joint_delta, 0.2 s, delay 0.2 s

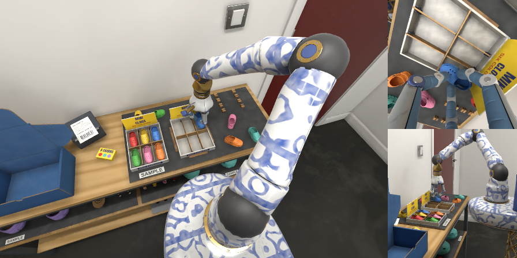R joints 54 45 63 115 -52 54 37, 471 -42 81, 0 0 -100, 100 0 0, 20, tips 0 -15 145, 18 8 146, -18 8 146. Torso joints 539. Base. Head -17 56. Camera 8 130 732, 53 -16 -83, -29 -96 0

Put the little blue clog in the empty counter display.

R476520464505472472520485t500500499i494499498m506499498 B500500500
